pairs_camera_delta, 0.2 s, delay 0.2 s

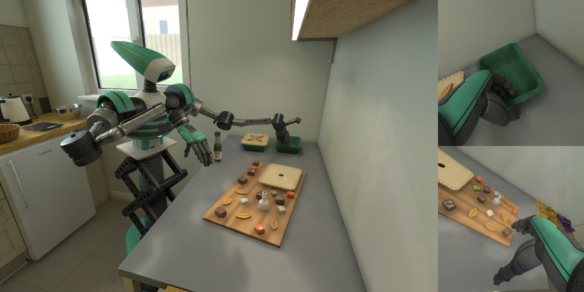R -83 46 849, 0 93 36, 83 20 -53, 96, tips 15 -12 123, 21 106 124, 4 106 125, -13 107 122, -28 104 102. L 418 3 1339, 28 92 27, -29 35 -89, 28, tips 15 -26 124, 21 -68 125, 4 -68 125, -12 -68 122, -28 -71 109. Base. Camera 540, 0 -93 -36

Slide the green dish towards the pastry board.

R: position x=+0 y=+0 z=+0 thumb thumb_x=+0 thumb_y=+0 thumb_z=+0 index index_x=+0 index_y=+0 index_z=+0 middle middle_x=+0 middle_y=+0 middle_z=+0 ring ring_x=+0 ring_y=+0 ring_z=+0 little little_x=+0 little_y=+0 little_z=+0 | L: position x=+0 y=+0 z=+0 grip=-10 thumb thumb_x=+0 thumb_y=-5 thumb_z=+0 index index_x=+0 index_y=+5 index_z=+0 middle middle_x=+0 middle_y=+8 middle_z=+0 ring ring_x=+0 ring_y=+8 ring_z=+0 little little_x=+0 little_y=+8 little_z=+0 | base forward=+0 left=+0 turn_left=+0.0
